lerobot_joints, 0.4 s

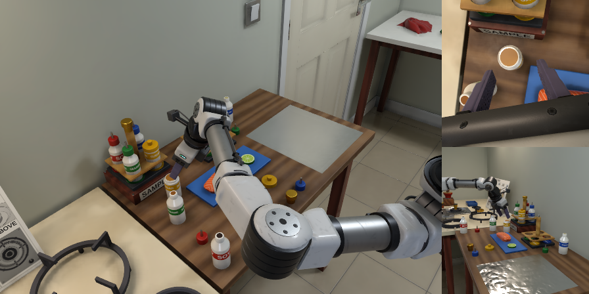R joints -59 103 86 99 -80 -76 122, 847 98 116, 46 12 -88, 25 -97 0, 60. Torso joints 588. Base. Camera 301 578 735, 50 -61 -62, -80 -60 -5
{"j1.pos": -58.9, "j2.pos": 103.2, "j3.pos": 85.9, "j4.pos": 99.4, "j5.pos": -79.8, "j6.pos": -76.1, "j7.pos": 122.0, "grip.pos": 55, "t1.pos": 587.6, "forward.pos": 0.0, "left.pos": 0.0, "turn_left.pos": 0.0}

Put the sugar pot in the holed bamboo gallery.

{"j1.pos": -59.6, "j2.pos": 102.9, "j3.pos": 86.3, "j4.pos": 99.7, "j5.pos": -79.2, "j6.pos": -75.9, "j7.pos": 121.7, "grip.pos": 55, "t1.pos": 587.4, "forward.pos": 0.0, "left.pos": 0.0, "turn_left.pos": 0.0}
